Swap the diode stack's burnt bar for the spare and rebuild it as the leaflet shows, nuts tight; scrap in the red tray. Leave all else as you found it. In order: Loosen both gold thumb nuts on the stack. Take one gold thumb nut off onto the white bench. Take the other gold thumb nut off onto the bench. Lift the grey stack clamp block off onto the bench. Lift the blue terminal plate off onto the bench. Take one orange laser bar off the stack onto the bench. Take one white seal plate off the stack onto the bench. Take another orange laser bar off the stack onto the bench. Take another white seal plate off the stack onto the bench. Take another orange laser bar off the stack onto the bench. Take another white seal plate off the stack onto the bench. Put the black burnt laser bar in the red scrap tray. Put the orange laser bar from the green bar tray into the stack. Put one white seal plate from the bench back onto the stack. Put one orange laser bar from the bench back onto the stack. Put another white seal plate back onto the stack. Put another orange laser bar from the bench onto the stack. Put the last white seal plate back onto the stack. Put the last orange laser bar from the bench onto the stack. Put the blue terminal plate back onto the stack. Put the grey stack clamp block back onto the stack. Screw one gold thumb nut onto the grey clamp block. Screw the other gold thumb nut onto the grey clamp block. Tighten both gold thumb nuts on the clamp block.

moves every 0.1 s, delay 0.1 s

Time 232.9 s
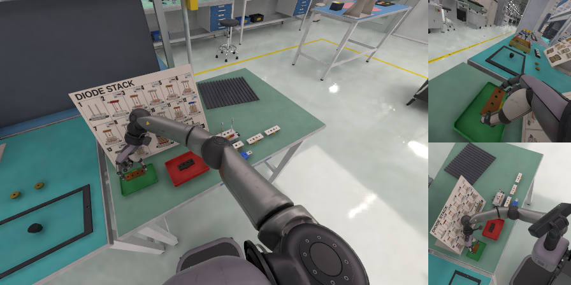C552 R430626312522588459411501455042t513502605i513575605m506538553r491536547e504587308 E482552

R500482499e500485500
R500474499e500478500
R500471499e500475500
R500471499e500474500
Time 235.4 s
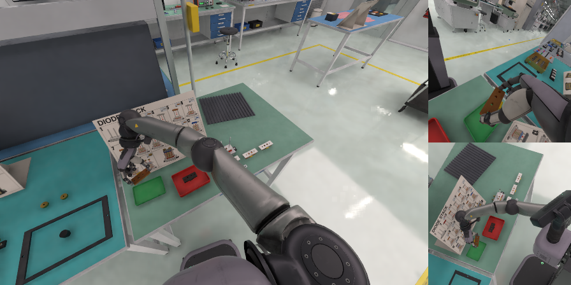C552 R435628311536592482435510425042t513502605i513575605m506538553r491536547e498584304 E482552

R525506495510457500500
R527506498509457500500
R529507500508457500500e512487511
R530507502506457499500e515479511
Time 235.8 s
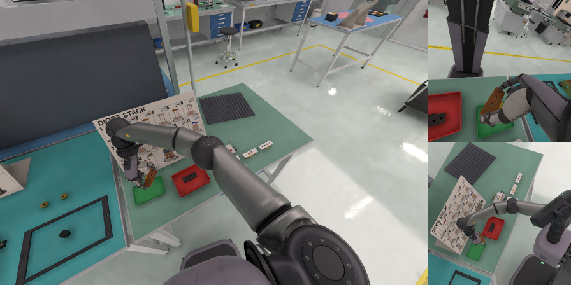C552 R444631310536592514482522404042t513502605i513575605m506538553r491536547e499582305 E482552

R533507505505457498500t500519499e516477512
R535506507504458497500
R537504510503459496500
R540500513502459495500e522470510
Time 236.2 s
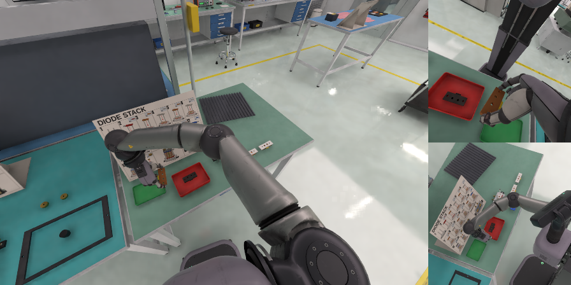C552 R454633313524590537533529410042t513502605i513575605m506538553r491536547e505575310 E482552

R542497516501460494500e524462508
R545494518500461493500e527462507
R546493519500462492500e533471507
R547492520501462492500e539477507
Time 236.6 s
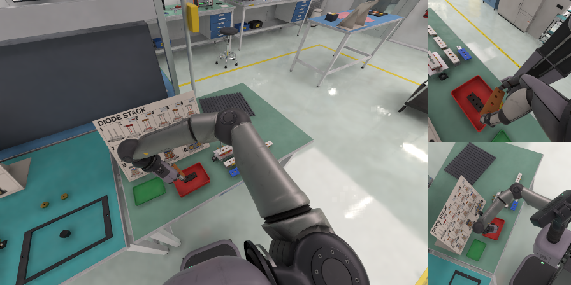C552 R468633319508588547573527437042t513502605i513575605m506538553r491536547e514565313 E482552

R548493522501463493500
R547493523501465493500
R544495524501468493500
R541496524501472493500
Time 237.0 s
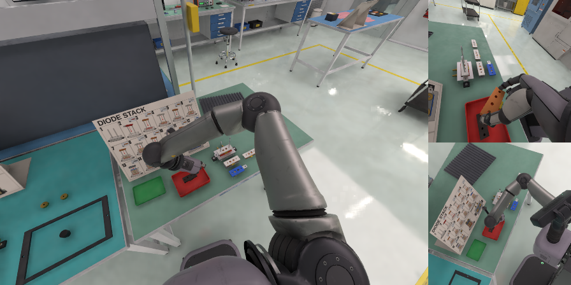C552 R485631327493587549595520477042t513502605i513575605m506538553r491536547e529557315 E482552

R536498524501476494500
R533499524501480495500
R531499524501482495500
R531499523501483495500
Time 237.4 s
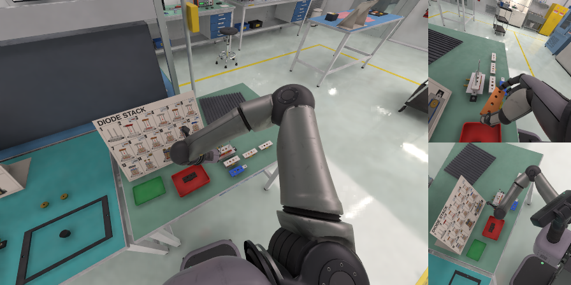C552 R498631336485587546599513508042t513502605i513575605m506538553r491536547e543552314 E482552

R530500523501483495500
R530500523501483495500
R530500523502483495500
R529499522502483495500
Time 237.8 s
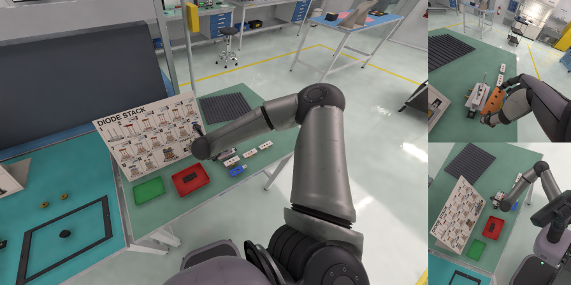C552 R509631345480588543595507529042t513502605i513575605m506538553r491536547e555550311 E482552

R526499519502485496500
R521499515502487496500
R513499509
R505499504
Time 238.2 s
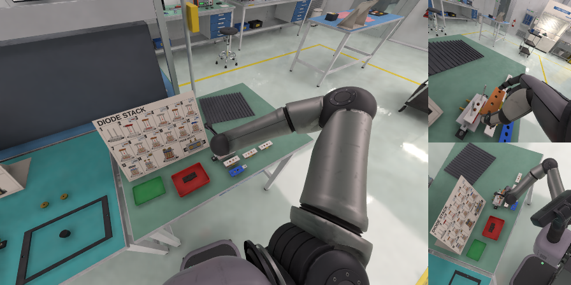C552 R518631352477588541588502547042t513502605i513575605m506538553r491536547e566550307 E482552

hold
hold
hold
hold
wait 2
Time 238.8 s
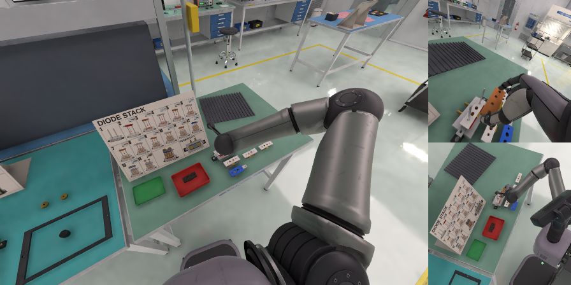C552 R520631353477588541587500549042t513502605i513575605m506538553r491536547e567550307 E482552

hold
Rt502519500
hold
R499498500
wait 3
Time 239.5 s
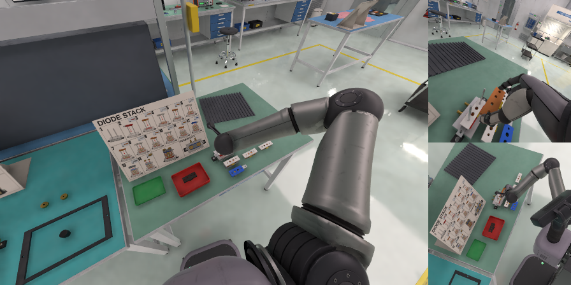C552 R520631353477588541587500549042t513502605i513575605m506538553r491536547e567550307 E482552

R495499505
R492499511499500499500
R488500516
R488501518
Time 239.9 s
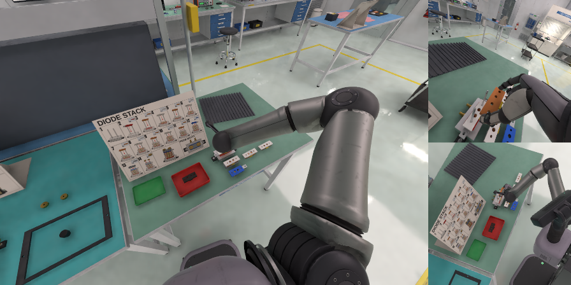C552 R518631356477589540587500549042t513502605i513575605m506538553r491536547e566550307 E482552

R490502515499499499500
R493504509e494506505
hold
R499501501
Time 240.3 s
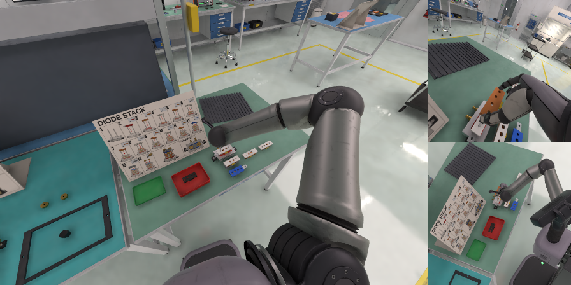C552 R515632361478589539587500550042t513502605i513575605m506538553r491536547e561551310 E482552

hold
R499499499
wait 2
R499500499
R500501499
R500503499
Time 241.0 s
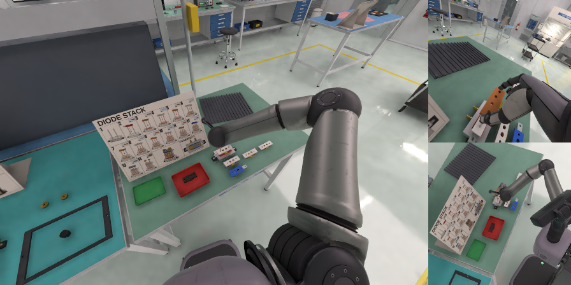C552 R515633361478589539587500550042t513502605i513575605m506538553r491536547e561552310 E482552

R500504499
R500505499
R500506500
R501506500
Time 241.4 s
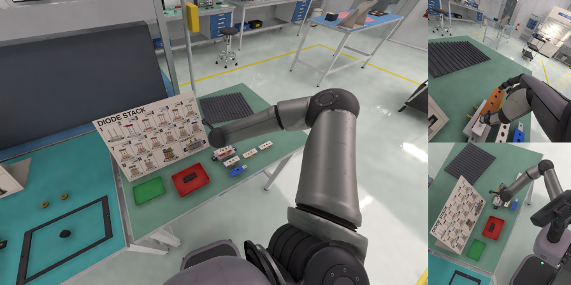C552 R515635361478589539587500550042t513502605i513575605m506538553r491536547e561553310 E482552

R502505501t500519499
R501503500
R499502499
R497501498
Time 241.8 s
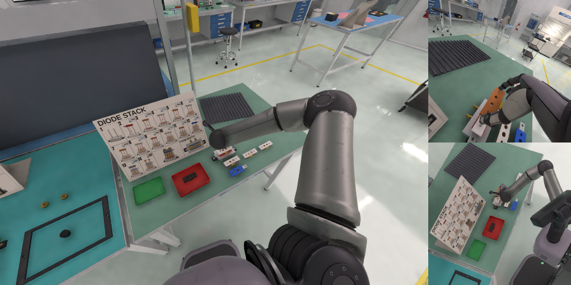C552 R516637361478589539587500550042t513501605i513574605m506538553r491536547e561554311 E482552

R495500497
hold
R498499498
R499499500
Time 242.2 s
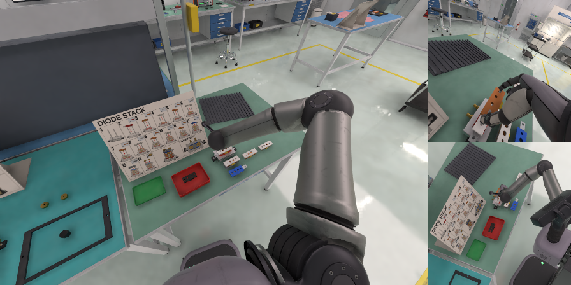C552 R515637361478589539587500550042t513502605i513575605m506538553r491536547e559554311 E482552

R499499502
hold
R500499499
R501500498
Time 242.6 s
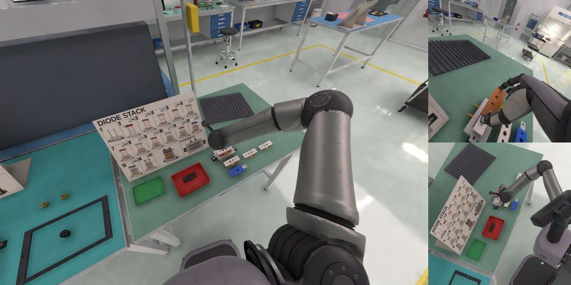C552 R515637361478589539587500550042t512502604i512575605m506538553r491536547e559554312 E482552

R501500497
hold
hold
R499501500
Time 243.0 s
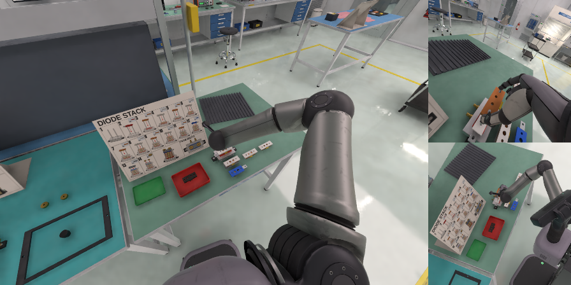C552 R515637361478589539587500550042t513502605i513575605m506538553r491536547e560554311 E482552

R499503500
R499505500
R499505499
R499505499
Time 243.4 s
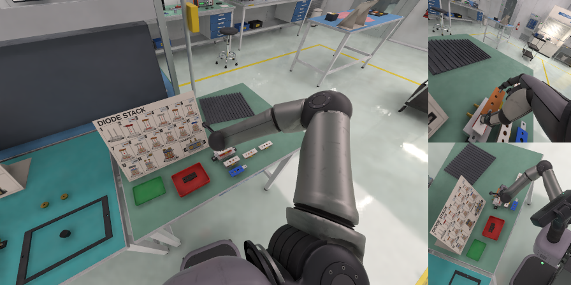C552 R515639361478589539587500550042t513502605i513575605m506538553r491536547e559555311 E482552

R499505499
R499506499
R499506499
R499506499
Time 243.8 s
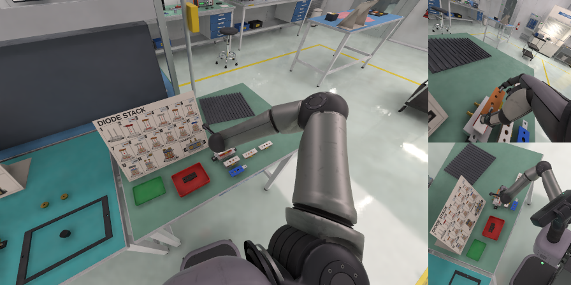C552 R515641361478589539587500550042t513502605i513575605m506538553r491536547e559556312 E482552

R499505499
R499505499
R499505499
R499506499
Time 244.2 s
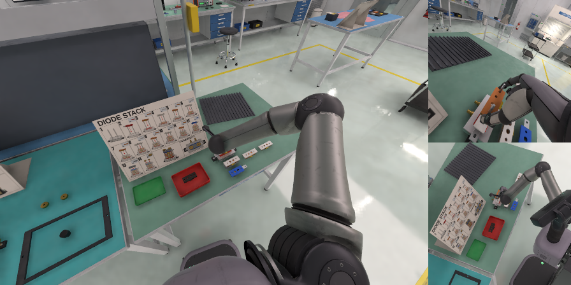C552 R515643361478589539587500550042t513502605i513575605m506538553r491536547e558557313 E482552

R499506499
R500506499
R500505499
R500505499
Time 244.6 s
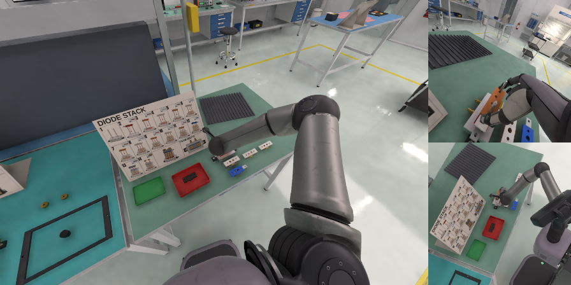C552 R515646361478589539587500550042t513502605i513575605m506538553r491536547e557558313 E482552

R499505499
R499506499
R499506499
R500506499
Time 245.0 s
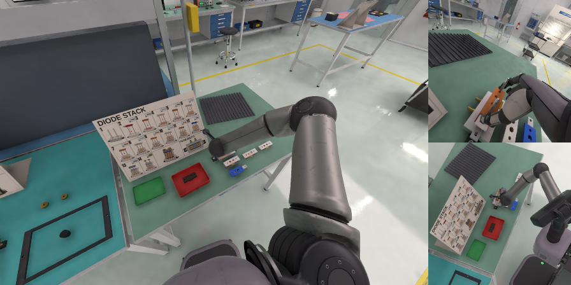C552 R515648361478589539587500550042t513502605i513575605m506538553r491536547e556560314 E482552

R499505499
R499505499
R499505499
R499506499
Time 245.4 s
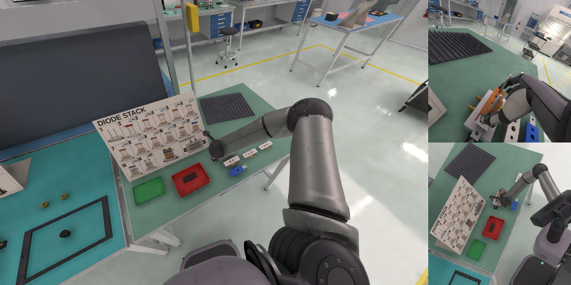C552 R515650361478589539587500550042t513502605i513575605m506538553r491536547e555561314 E482552

R500506499
R500506499
R500505499
R499504499
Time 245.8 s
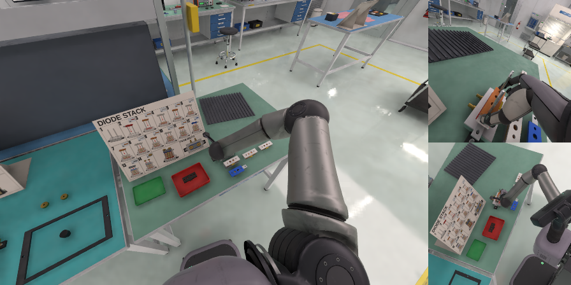C552 R515653361478589539587500550042t513502605i513575605m506538553r491536547e555562315 E482552

hold
hold
hold
Rt502515500i501486500
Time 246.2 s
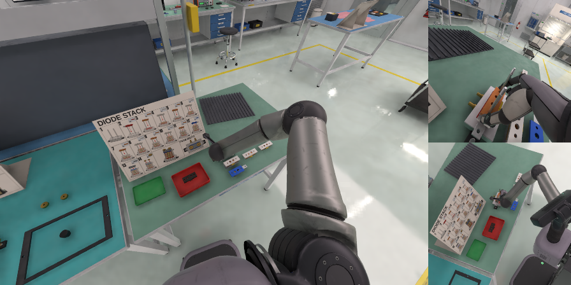C552 R515654361478589539587500550042t513502605i513575605m506538553r491536547e554563315 E482552

Rt500505500i500495500
Rt500499500i500501500
Rt500498500i500502500
Rt500497500i500503500
Rt500496500i500504500
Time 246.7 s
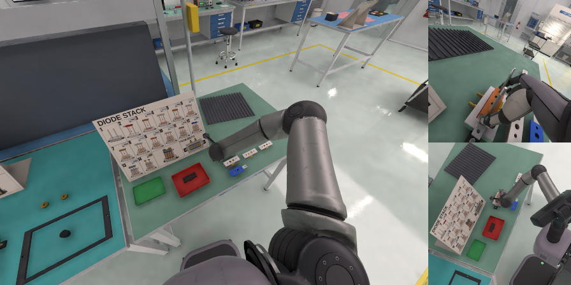C552 R515654361478589539587500550045t513500604i512577605m506538553r491536547e554563315 E482552

Rt500490499i500511499m500499504r500499504
Rm500499506r500497505
Rm500499507r500498505
Rm500500505r500499504
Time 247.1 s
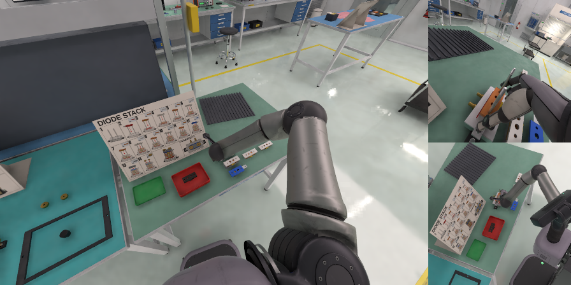C552 R515654361478589539587500550060t513490603i512588604m506536557r491534551e554563315 E482552

Rm499500504r500500504
hold
hold
hold
R500498499
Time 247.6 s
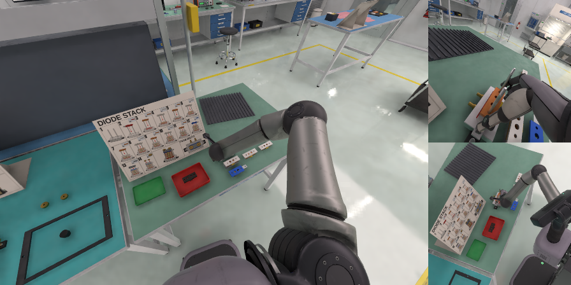C552 R515654361478589539587500550060t513489603i512588604m505536562r491534555e554563315 E482552

R504492496
R511486492
R525488486
R538493483
